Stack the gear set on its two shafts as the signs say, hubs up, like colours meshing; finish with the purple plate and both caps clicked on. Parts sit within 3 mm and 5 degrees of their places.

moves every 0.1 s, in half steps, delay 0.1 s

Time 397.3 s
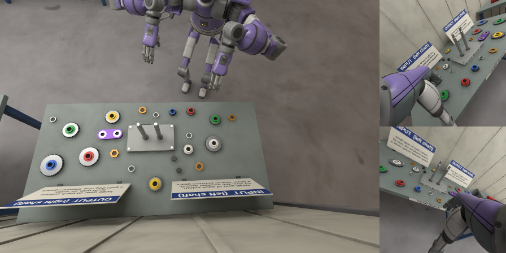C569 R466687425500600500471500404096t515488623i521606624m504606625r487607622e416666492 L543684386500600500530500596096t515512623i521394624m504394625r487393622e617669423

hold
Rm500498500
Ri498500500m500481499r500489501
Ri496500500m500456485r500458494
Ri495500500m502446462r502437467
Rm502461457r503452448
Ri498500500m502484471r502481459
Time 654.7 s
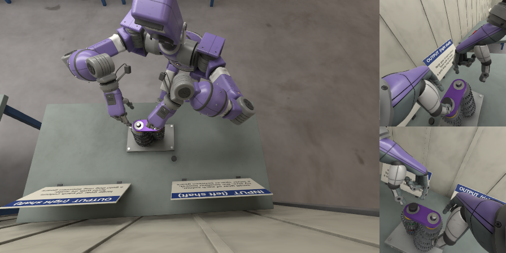C569 R448675329526597500502500400043t515507625i515587626m506543574r490540566e384670391 L474672323478597514557501582022t515479624i515427625m507456574r490460566e563666333

hold
hold
L515496478t500503500i500497500
L533496455500502500500
L545516438500506500500
L545544438500508500500
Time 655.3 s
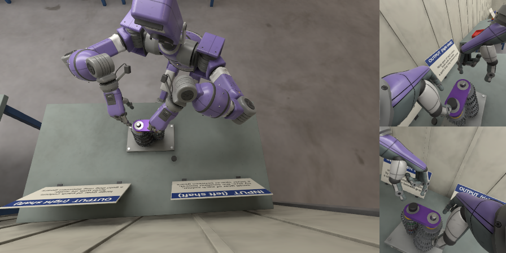C569 R448675329526597500502500400043t515507625i515587626m506543574r490540566e384670391 L477671319478597514557501582025t515481624i515425625m507456574r490460566e566666334

L540568445502506499500
L537580450499504498500e540536522
L535588454499506498500e539534523
L535586454500506500500e537534524
L535586454500506500500e530532522
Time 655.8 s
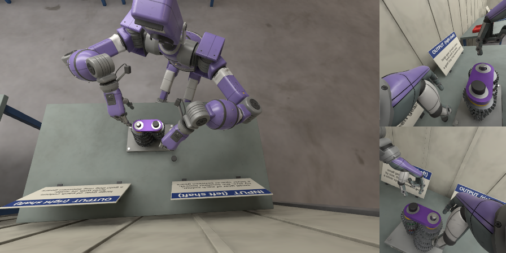C569 R449675329526597500502500400043t515507625i515587626m506543574r490540566e384670391 L489690304480597516563500578027t515482624i515424625m507456574r490460566e578678340

L534586453500504500500
L534588453500504500500
L533584455500506500500
L530574461
L523560468500504500500
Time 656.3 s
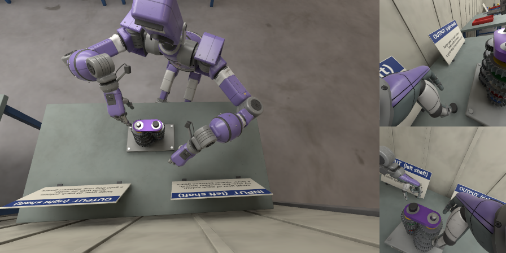C569 R449675329526597500502500400043t515507625i515587626m506543574r490540566e384670391 L498712292481597518567499575027t515482624i515424625m507456574r490460566e582685344

L513536482
L505514493
hold
hold
hold
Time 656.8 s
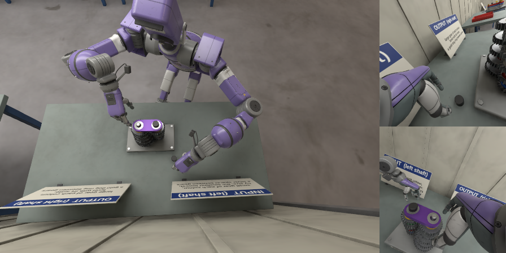C569 R449675329526597500502500400043t515507625i515587626m506543574r490540566e384670391 L500719289481597518567500574027t515482624i515424625m507456574r490460566e582687344

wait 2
L486516511
L473534524
L468546531
L473546527498500501500
L484542518
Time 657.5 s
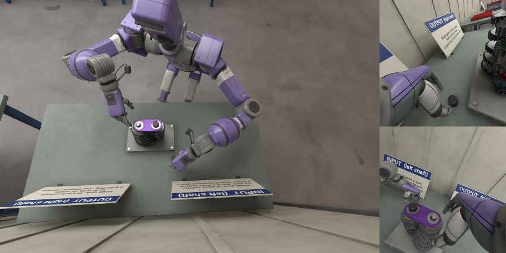C569 R448675329526597500502500400043t515507625i515587626m506543574r490540566e384670390 L495725293481597518567500574027t515482624i515424625m507456574r490460566e582690345

L495532507
L500518500
hold
hold
hold
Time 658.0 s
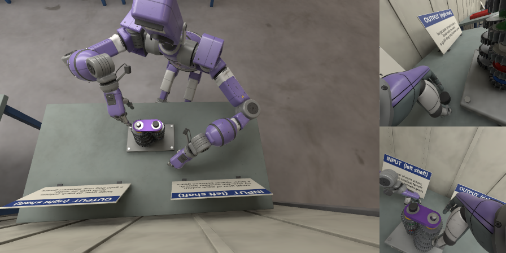C569 R449675329526597500502500400043t515507625i515587626m506543574r490540566e384670390 L494731295481597517567500574027t515482624i515424625m507456574r490460566e582691345

Lt500494500i500505500
Lt500488500i500510500
Lt500488500i500511500
Lt500491500i501510500
Lt501497499i501503499
Lt501490497i502509497m500500497r500500498
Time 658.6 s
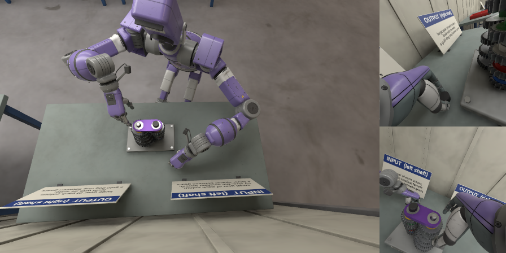C569 R449675329526597500502500400043t515507625i515587626m506543574r490540566e384670390 L494731295481597517567500574012t515472625i515433626m507456574r490460566e582691345

Lt501483494i502515495r500500497
Lm500500497r500500497
Lt502483495i502517495m500500497r500500497
Lm500500497r500500497
Lm500500497r500500497
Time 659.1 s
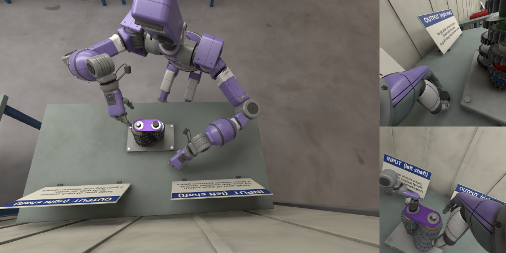C569 R449675329526597500502500400043t515507625i515587626m506543574r490540566e384670390 L494731295481597517567500574011t515471624i515434625m507456569r490460561e582691345

Lm500500497r500499497
hold
R482500507 L500492500m500500497r500499498e500490497
R454500519500502500500 L500478500
R428500529500504500500 L497460502
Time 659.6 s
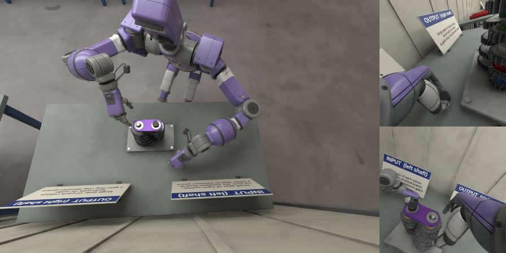C569 R445675331525597500501500400043t515507625i515587626m506543574r490540566e382671393 L494729294481597517567500574011t515471624i515434625m507456564r490458557e582690345

R419498534502506499500 L494446505m500499498r500499499
R438500524 L489432506500498500500
R469500512 L485420510
L478410515500496500500
R500500500 L475404520500496500500
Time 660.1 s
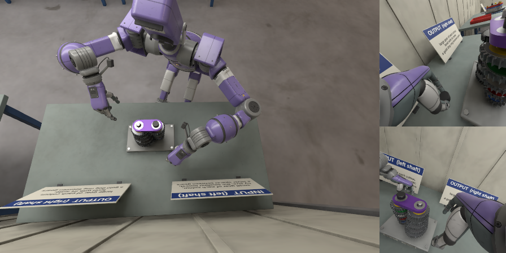C569 R432674336526597500499500400043t515507625i515587626m506543574r490540566e376673403 L491711297480597517566501575011t515471624i515434625m507455562r490457556e580685342

L469402522500496500500e471462477
L468400523502496499500
L466400525502494499500
L466406525500494500500
L461412528500494500500
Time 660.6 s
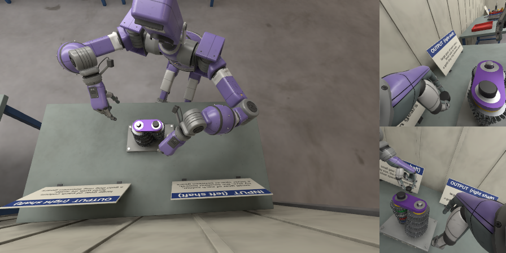C569 R432675336526597500499500400043t515507625i515587626m506543574r490540566e376672403 L482686303480597516563500578011t515471624i515434625m507455562r490457556e570675336

L453424535500494500500
L441442542500494500500e448460480
L435466547500494500500e448468483
L435486547500496500500e450474486
L443500543500496500500e454488488
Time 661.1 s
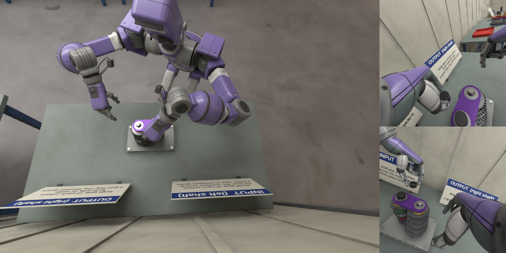C569 R432674336526597500499500400043t515507625i515587626m506543574r490540566e376672403 L469673312479597515559500581011t515471624i515434625m507455562r490457556e559667331

L457506532e465492492
L472506520e478498495
L488504510
L495502504
L498500501
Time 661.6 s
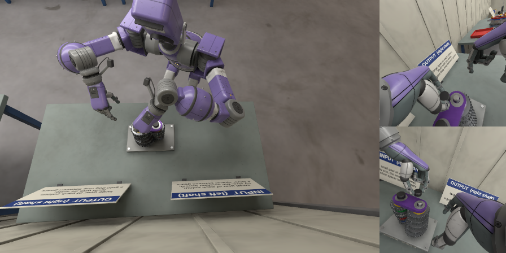C569 R432675336526597500499500400043t515507625i515587626m506543574r490540566e376672403 L461674318479597515558500582011t515471624i515434625m507455562r490457556e551665329

hold
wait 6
L488504507
L478506515
L472508520
L477508519
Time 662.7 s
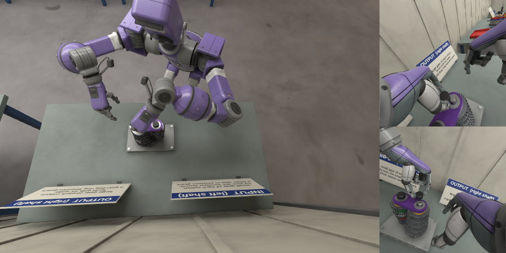C569 R432674336526597500499500400043t515507625i515587626m506543574r490540566e376672403 L458675320479597515558500582011t515471624i515434625m507455562r490457556e550665329

L484512512
L495514504
L500516500
L502516499
L500516500
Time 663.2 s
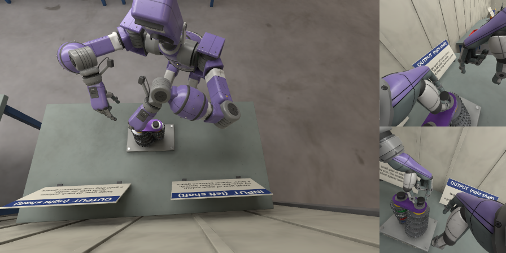C569 R432674336526597500499500400043t515507625i515587626m506543574r490540566e376672403 L456678322479597515558500582011t515471624i515434625m507455562r490457556e547667328

L500514500
L500512500
hold
hold
L498508501t503478493i503521493m500500501
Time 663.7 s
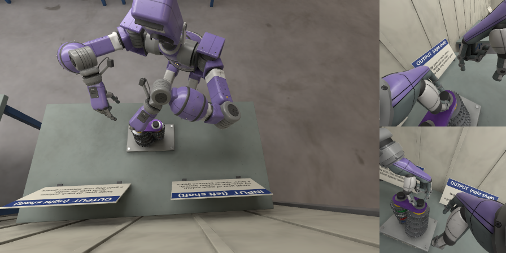C569 R432674336526597500499500400043t515507625i515587626m506543574r490540566e376672403 L456680322479597515558500582011t516471624i515434625m507455562r490457556e548668328

L498516501t504465485i506533485
L498520501t506459479i508539479
L497524500t505458478i508540478
L497524500t505459479
Lm500500499
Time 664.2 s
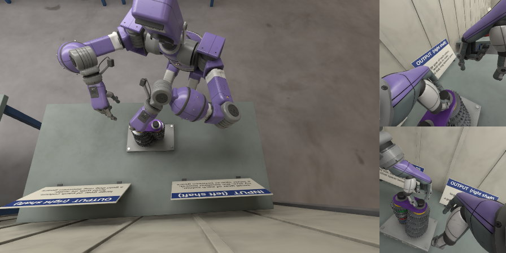C569 R433674336526597500499500400043t515507625i515587626m506543574r490540566e376672403 L456682322478597514557501582010t517470624i515435624m507455563r490457556e548669328

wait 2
L496514501
L496506501
L496500501
L496494501
L496494501500500500500
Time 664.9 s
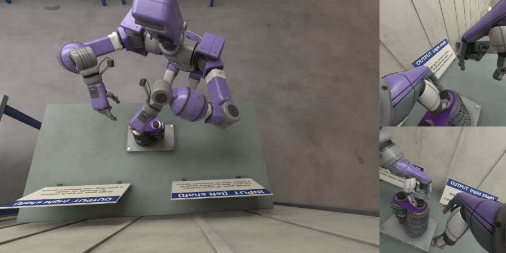C569 R432674336526597500499500400043t515507625i515587626m506543574r490540566e376672403 L456681322479597515557500582010t516470624i515435624m507455562r490457556e548668328

L497494500
Lt506458478i508540479r500499499
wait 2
R482494522 L497494500t502477492i504522492
R461486547 Lt500501500i500501500r500501501
R444478568 L497492500i500499500
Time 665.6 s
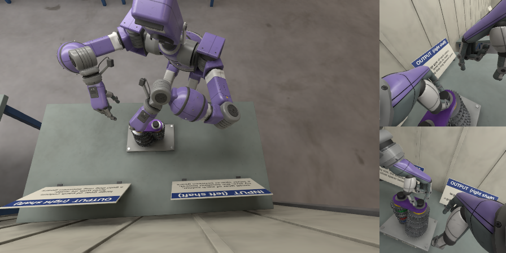C569 R431674337526597500499500400043t515507625i515587626m506543574r490540566e375672404 L456681322479597515557500582010t516470624i515435625m507455562r490457555e548668328

R439476574 L498488501t500501500i500499500
R442478572 L504466502t501500500i500498500
R452482559 L515442503t501501500i500498500
R473490534 L551440506t500507500i500494500m500501504r500501503e532466511
R490496513 L584452509t499506500i500496500m500502507r500501505e567480516
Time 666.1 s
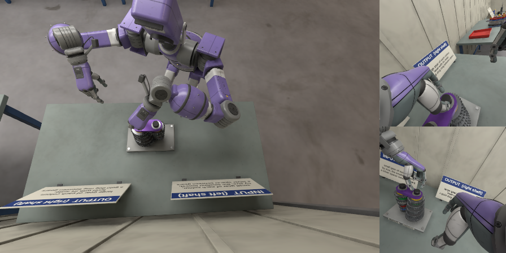C569 R417669354526597499499500400043t515507625i515587626m506543574r490540566e368672422 L457674323479597514558500582015t516473624i515432625m507455562r490457556e547665328

L606462510m500502508r500501505e587490525
L608466511m499500506r500501505
L594468512m499499504r500501505
L580474510m500499503
L548484505m500500502
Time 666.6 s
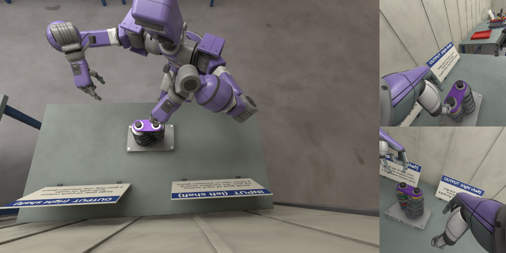C569 R416668356526597500499500400043t515507625i515587626m506543574r490540566e368672423 L480664325478597514557501582022t515479624i515428625m506457572r490460564e566662335

hold
hold
hold
hold
hold
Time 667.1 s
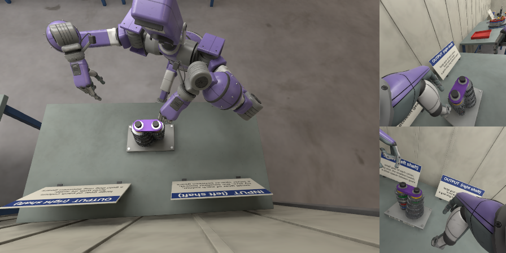C569 R416668355526597500499500400043t515507625i515587626m506543574r490540566e368672423 L486662326479597514557500582022t515479624i515427625m506457574r490460566e570662337

hold
L500500500
hold
hold
hold
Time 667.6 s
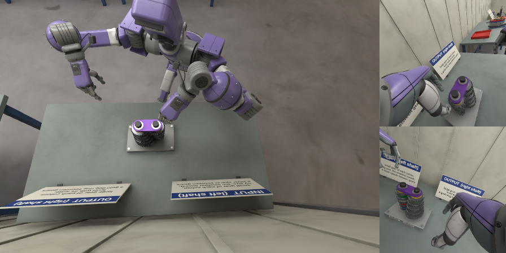C569 R416668355526597500499500400043t515507625i515587626m506543574r490540566e368672423 L486662326479597514557500582022t515479624i515427625m506457574r490460566e570662337

hold
hold
hold
hold
hold
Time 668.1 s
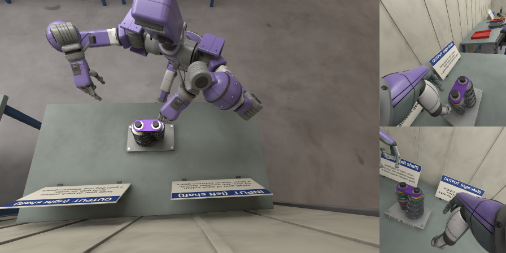C569 R416668355526597500499500400043t515507625i515587626m506543574r490540566e368672423 L486662326479597514557500582022t515479624i515427625m506457574r490460566e570662337

done
